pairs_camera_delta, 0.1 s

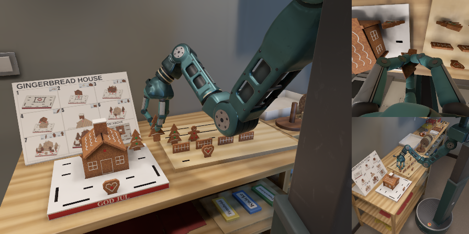R -66 26 809, -10 97 24, 98 13 -13, 4, tips 0 -9 151, 7 4 151, -12 7 153. Base. Camera 448, -2 -93 -36

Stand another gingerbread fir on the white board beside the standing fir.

position x=-45 y=+23 z=-8 rotation rx=-0.2 ry=-1.2 rz=+0.3 grip=-4 thumb thumb_x=+0 thumb_y=+7 thumb_z=-4 index index_x=-12 index_y=-7 index_z=-7 middle middle_x=+18 middle_y=-10 middle_z=-10 | base forward=+0 left=+0 turn_left=+0.0
